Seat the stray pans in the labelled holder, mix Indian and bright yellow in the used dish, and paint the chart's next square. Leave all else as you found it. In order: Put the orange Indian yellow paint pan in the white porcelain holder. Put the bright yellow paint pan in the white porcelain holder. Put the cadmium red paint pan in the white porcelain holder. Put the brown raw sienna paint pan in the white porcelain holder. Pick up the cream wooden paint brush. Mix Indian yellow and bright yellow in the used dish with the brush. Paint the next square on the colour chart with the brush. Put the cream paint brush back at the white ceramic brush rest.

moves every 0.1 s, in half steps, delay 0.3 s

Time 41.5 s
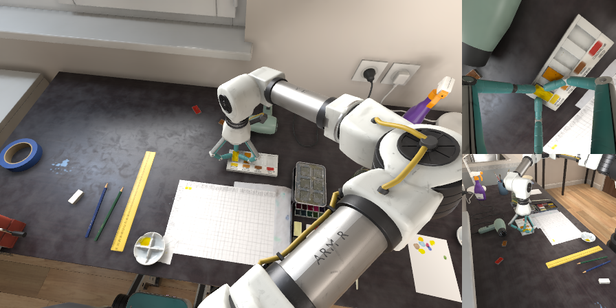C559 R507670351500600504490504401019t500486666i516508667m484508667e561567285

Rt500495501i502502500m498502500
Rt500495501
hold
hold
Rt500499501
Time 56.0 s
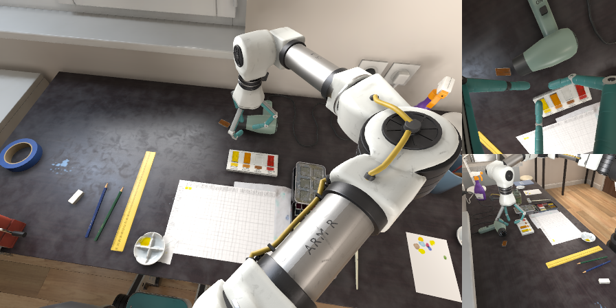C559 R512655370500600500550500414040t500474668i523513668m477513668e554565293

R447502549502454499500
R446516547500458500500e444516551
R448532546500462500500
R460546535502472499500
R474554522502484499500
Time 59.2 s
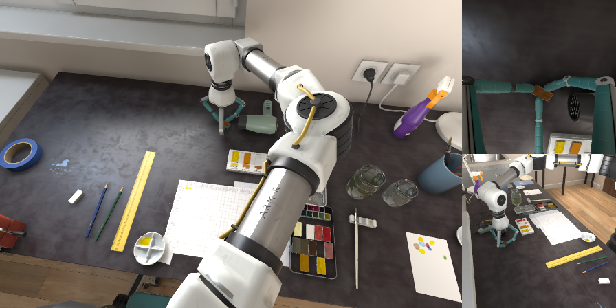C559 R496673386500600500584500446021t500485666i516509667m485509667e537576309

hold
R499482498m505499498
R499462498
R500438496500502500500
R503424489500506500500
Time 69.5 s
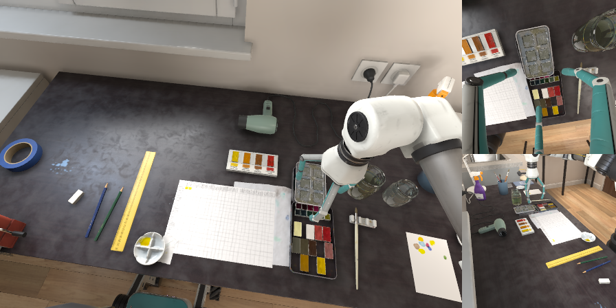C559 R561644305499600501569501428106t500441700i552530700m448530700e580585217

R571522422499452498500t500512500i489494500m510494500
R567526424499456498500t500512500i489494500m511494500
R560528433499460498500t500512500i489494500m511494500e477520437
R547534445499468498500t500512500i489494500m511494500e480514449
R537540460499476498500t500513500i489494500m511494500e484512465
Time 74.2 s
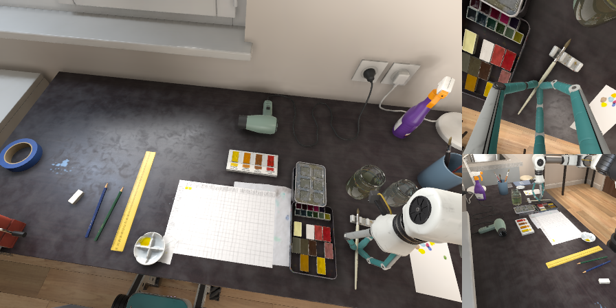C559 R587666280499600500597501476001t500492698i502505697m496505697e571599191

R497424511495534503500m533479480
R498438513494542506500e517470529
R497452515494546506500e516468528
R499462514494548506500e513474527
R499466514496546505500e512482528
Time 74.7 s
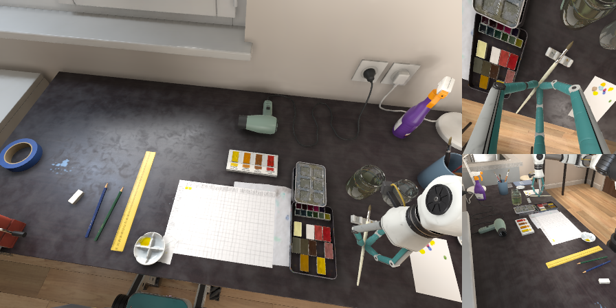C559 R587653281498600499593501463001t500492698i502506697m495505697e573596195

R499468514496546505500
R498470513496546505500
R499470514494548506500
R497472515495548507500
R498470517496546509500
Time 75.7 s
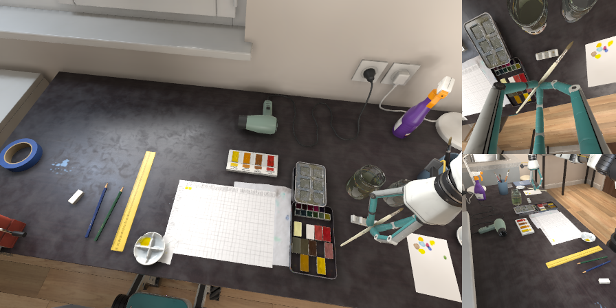C559 R587640288486599497546504411001t500492698i502506697m495505697e577588206

R500470532502542520500e504496528
R501472534501542522500
R502472536504542523500
R502474540505540525500
R502474540506540527500
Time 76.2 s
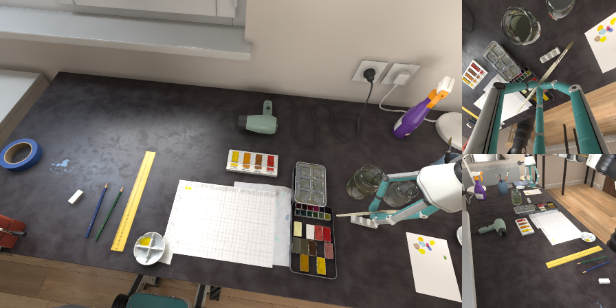C559 R587634295473596503514507401001t500492698i502506697m495505697e579587211

R502474543507538528500
R503476545510536529500
R503476545513536530500
R504478546513534530500
R502478547512534532500
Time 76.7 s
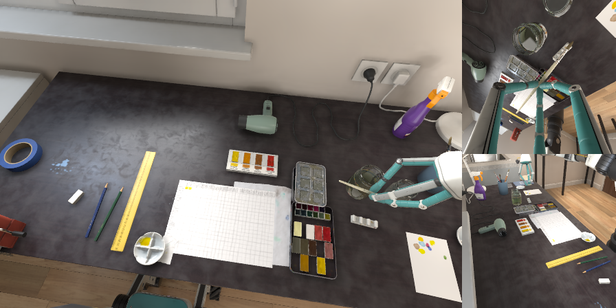C559 R586629305457589517482510402001t500492698i502506697m495505697e579585214

R500478548512534532500
R500478548514534531500
R499478547514534531500
R499478547514534531500
R497480548511534531500
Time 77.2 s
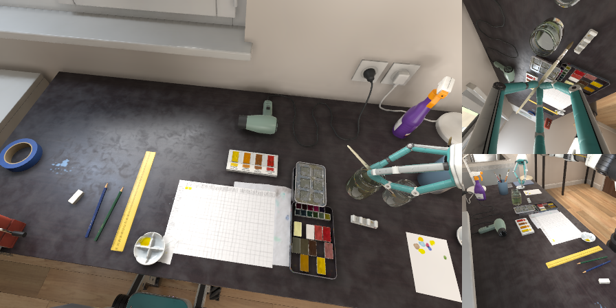C559 R587624317445575536456510411001t500492698i502506697m495505697e579585215

R498480545513534530500
R497480543512532528500
R497484532511526524500
R497488523507518517500
R497492511
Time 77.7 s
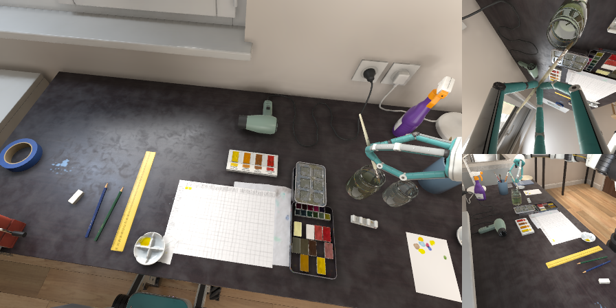C559 R587619329441558556433504426001t500492698i502506697m495505697e579586212

R496494505502504503500
R497496502501502502500
R496496500
hold
hold
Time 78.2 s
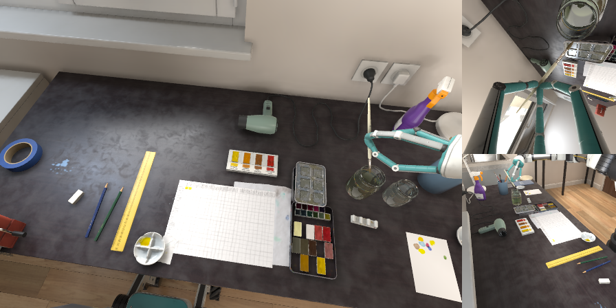C559 R587616334442550564426500433001t500492698i502506697m495505697e579587211

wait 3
R496496498
hold
hold
R509514499
R520534498
R526564489e500504516
R525580476
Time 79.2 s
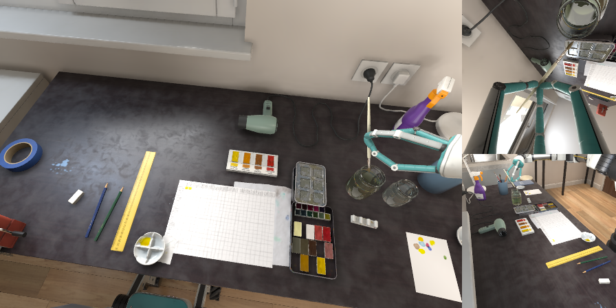C559 R587617334442550565425500433001t500492698i502506697m495505697e579587211

R513580462
R501568458
R494540469
R496518486
R512502509
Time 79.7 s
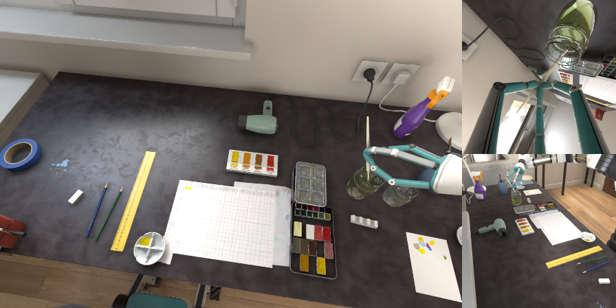C559 R591632329442549565426500433001t500492698i502506697m495505697e578589210

R527496526
R526494524
R511496512
R485496486
R464496470e495504464
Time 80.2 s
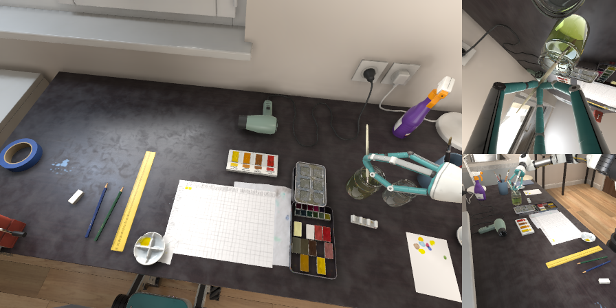C559 R595635331442550565426500433001t500492698i502506697m495505697e579587214

R465496472e492500463
R479494484
R498490504
R508484518
R505468520
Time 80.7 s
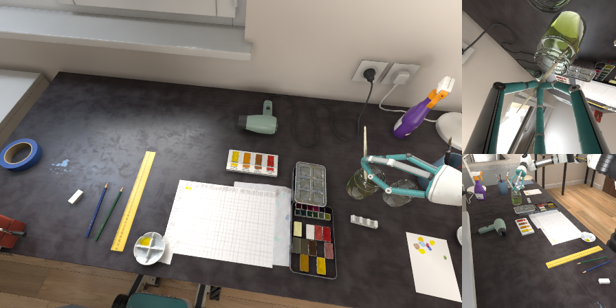C559 R591635328442550565425500434001t500492698i502506697m495505697e578588208

R496450521
R483422523
R471400530500498500500
R445402532500492500500
R419422528500486500500
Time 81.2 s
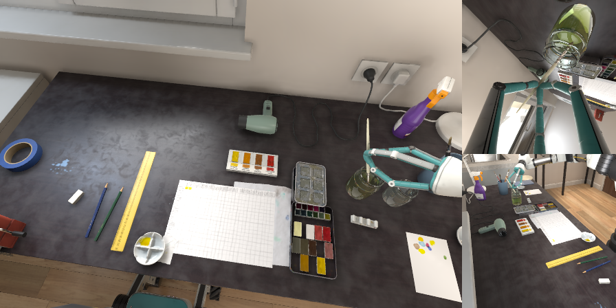C559 R592628332442550565425500433001t500492698i502506697m495505697e579586212

R395454522500480500500
R381480518500478500500
R372500514500474500500
R370512510500474500500
R371520508501472502500
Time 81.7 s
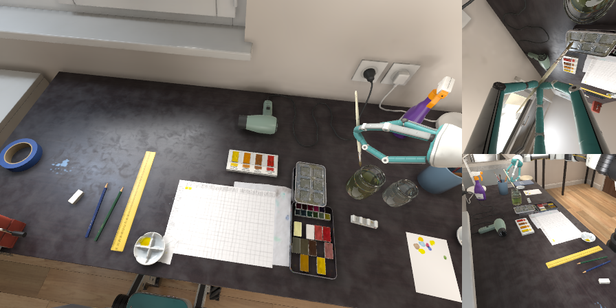C559 R574614338436550559432500426001t500492698i502506697m495505697e579584214

R372524507501474502500
R374528506501474502500
R374528506502474499500
R372530507500472500500
R373532508500472500500
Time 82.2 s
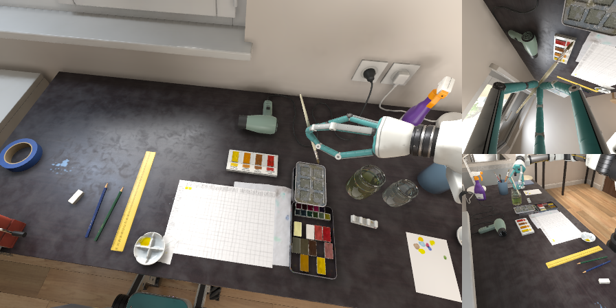C559 R546618339426550545448500415001t500492698i502506697m495505697e580584218

R377534518500476500500
R381538530500480500500e503490572
R392542549500486500500e498486589
R405544564e494486594
R426542564
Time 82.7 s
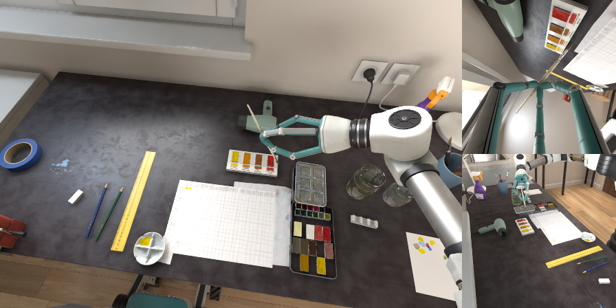C559 R519626341419550530465500406001t500492698i502506697m495505697e580583229

R444538551502500499500
R465534532
R482534517
R493524508
hold
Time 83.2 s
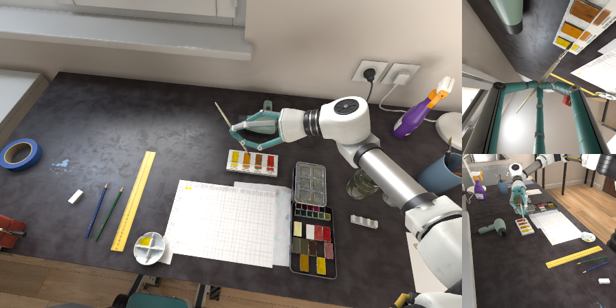C559 R504635353417550527469500405001t500492698i502506697m495505697e579581246

hold
R496498498
hold
hold
hold
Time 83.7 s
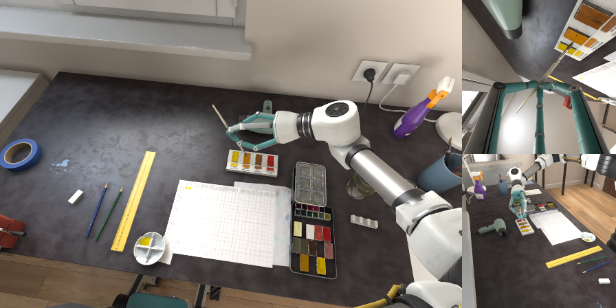C559 R503639354418550527469501405001t500492698i502506697m495505697e579582248

R501502497
R503506498
R503508498
R497506499
R489506502
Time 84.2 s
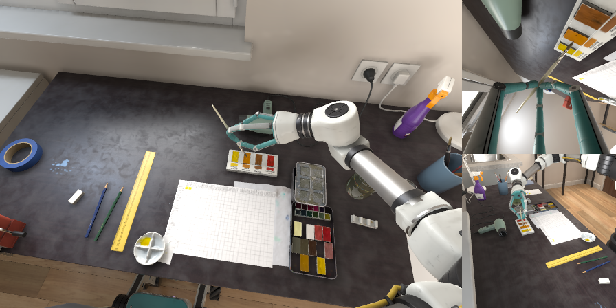C559 R503640354418550528469501405001t500492698i502506697m495505697e579582247

R485506502
R488504503
hold
hold
hold
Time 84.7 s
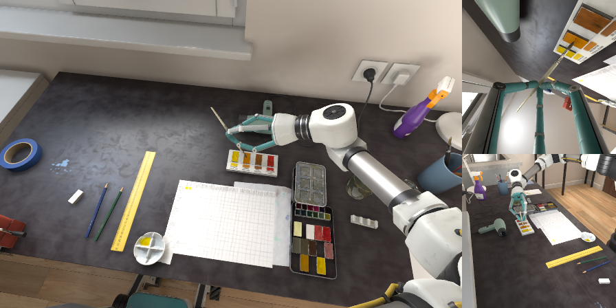C559 R502642355418550527469500405001t500492698i502506697m495505697e578583249

hold
R500496507
R504496514
R500496504
R497498488
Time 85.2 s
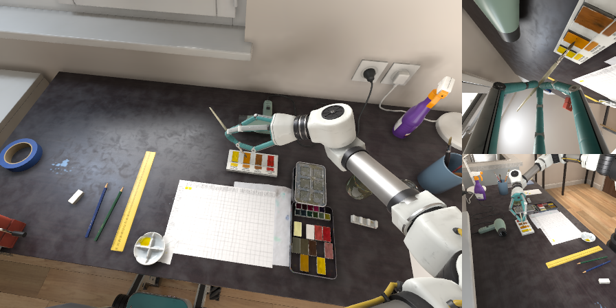C559 R502642355418550528469501405001t500492698i502506697m495505697e578583249

R495496471
R495496471
R496498489
R501498509
R502498524
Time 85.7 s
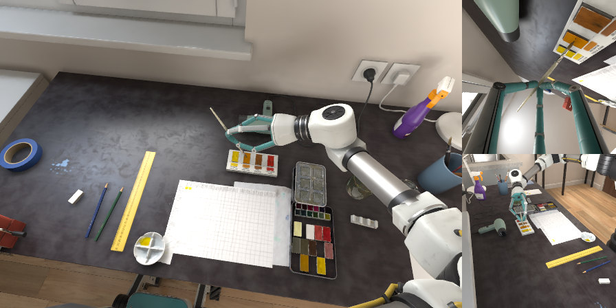C559 R502641353418550528469501405001t500492698i502506697m495505697e579583247

R501498525e494494526
R498496508
R496496489
R494496473
R495498471
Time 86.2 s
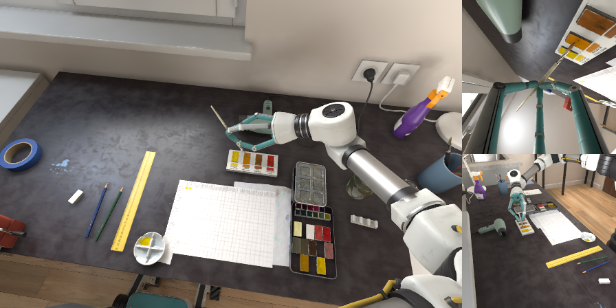C559 R502642356418550527469500405001t500492698i502506697m495505697e578582250

R496498489
R501498509
R501498522
R501498525
R500496507
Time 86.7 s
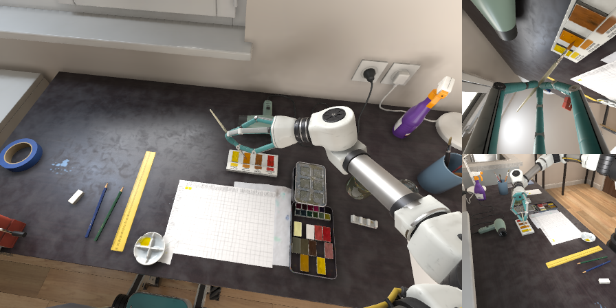C559 R502641354418550528469501405001t500492698i502506697m495505697e579582247

R496496489
R494496473
R495496471
R496496489
R501498509
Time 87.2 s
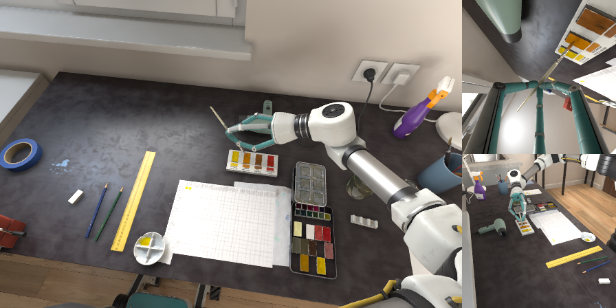C559 R502642355418550528469501405001t500492698i502506697m495505697e578582248

R500498523
R501498525
R500496507
R496496489
R496496477
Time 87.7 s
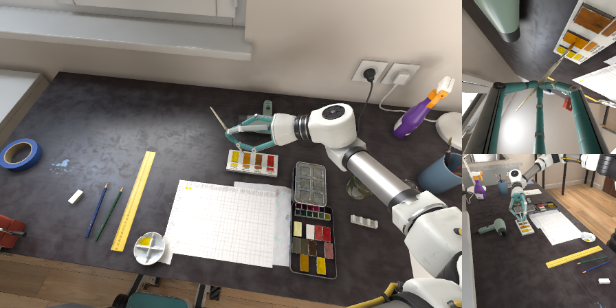C559 R502642356418550527469500405001t500492698i502506697m495505697e578583250

R495492475
R496480477
R491468477500498500500
R475464464500494500500
R453470446500488500500
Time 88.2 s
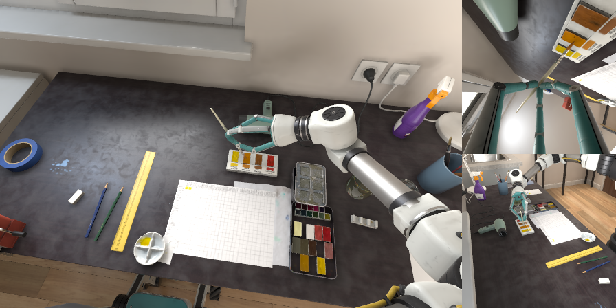C559 R502641353418550528468501405001t500492698i502506697m495505697e579583246

R431480429500484500500e503496477
R416484419500480500500e503494485
R408486412500478500500
R407488411500478500500
R409490410500478500500
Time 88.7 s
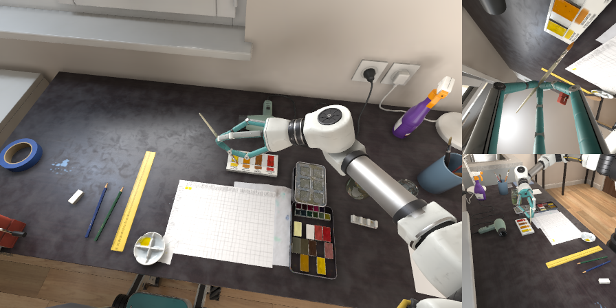C559 R492635341416550521476501403001t500492698i502506697m495505697e580581241

R409490410500478500500
R409494410498476501500
R407496411498476501500
R407498411500478500500
R407500411500478500500e497496523
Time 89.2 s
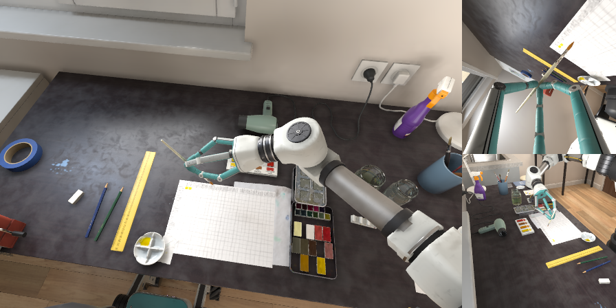C559 R472633321414550507492501400001t500492698i502506697m495505697e580582240

R408502408500478500500e495494528
R409504410500478500500
R409508410500478500500
R409508410500478500500
R409508410500478500500e484514565
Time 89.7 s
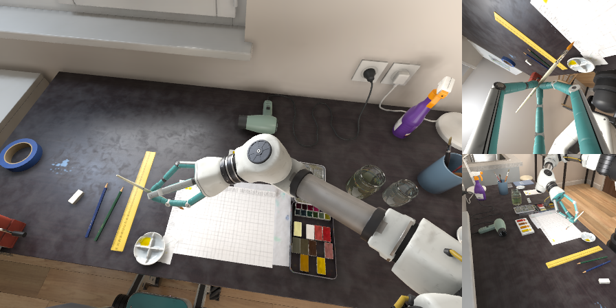C559 R453634300414550493509501400001t500492698i502506697m495505697e579581246

R412508412500480500500
R425508426500482500500
R441510442500486500500
R461516460500490500500
R478522474500494500500
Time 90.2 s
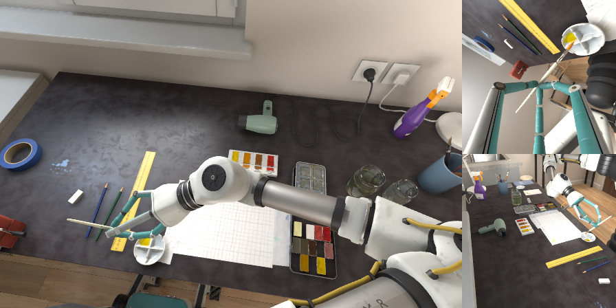C559 R434636281416550479524501403001t500492698i502506697m495505697e575582261

R490520487
hold
R496504498
hold
hold
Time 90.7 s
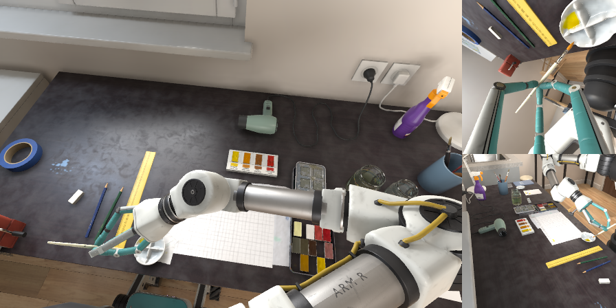C559 R429640275417550475529501404001t500492698i502506697m495505697e572584267

hold
hold
hold
hold
R499500498
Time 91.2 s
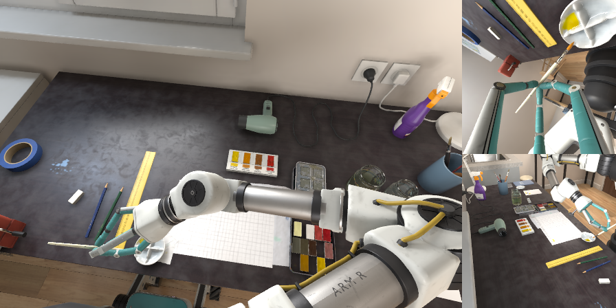C559 R429640275417550475529501404001t500492698i502506697m495505697e572584268

hold
hold
hold
R503506498
R508514498
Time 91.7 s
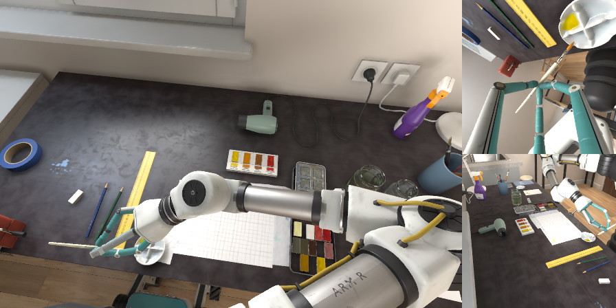C559 R430641275417550475529501404001t500492698i502506697m495505697e572585267

R512518500
R509518499
R506512494
R501508490
R493504492e502512492
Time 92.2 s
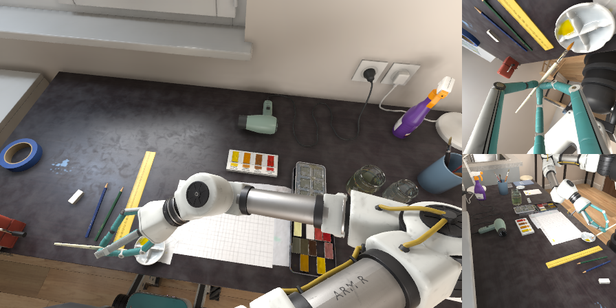C559 R431643275417550475529501404001t500492698i502506697m495505697e573586265

R486500496e497514502
R487500505
R494498510
R503498510
R509498504
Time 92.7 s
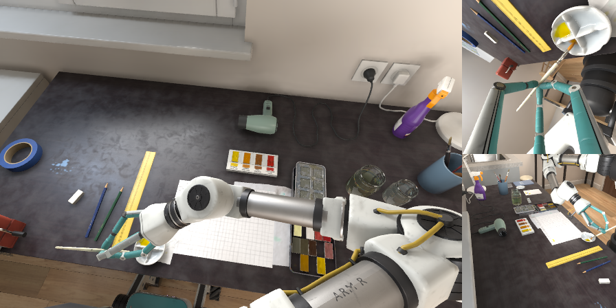C559 R431645275417550475529501404001t500492698i502506697m495505697e573588266

R508498493
R502500487
R492498486
R485498495
R486498504
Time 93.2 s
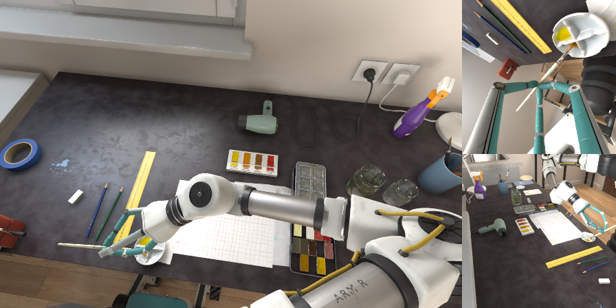C559 R432645275417550475529501404001t500492698i502506697m495505697e574588264

R493498511
R503498510
R510498501
R509500492
R501500486
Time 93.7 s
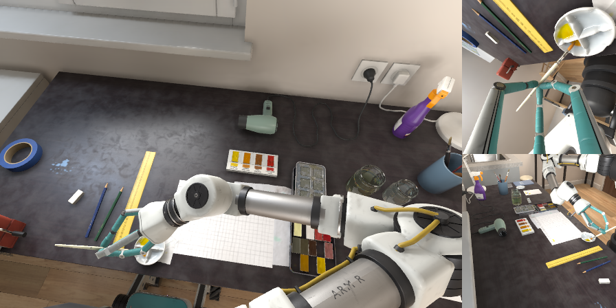C559 R431645276417550475529500404001t500492698i502506697m495505697e573588266

R491500489
R485498495
R486498504
R494498510
R503498510
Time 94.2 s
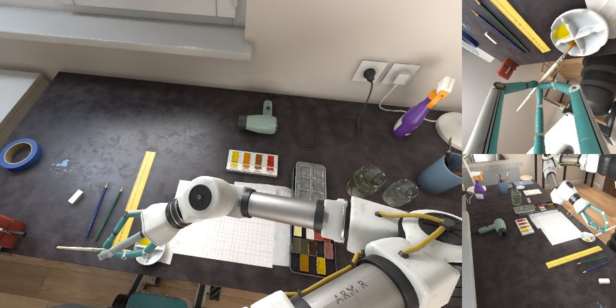C559 R431645275417550475529501404001t500492698i502506697m495505697e573589265

R510498501
R508498493
R501498486
R491498489
R485500495
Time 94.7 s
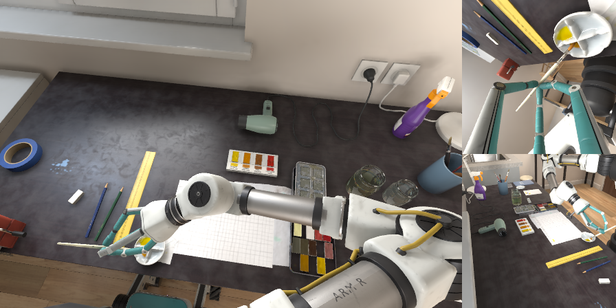C559 R432645276417550475529501404001t500492698i502506697m495505697e573589264

R488498503
R494498510
R503498510
R509498504
R505498497
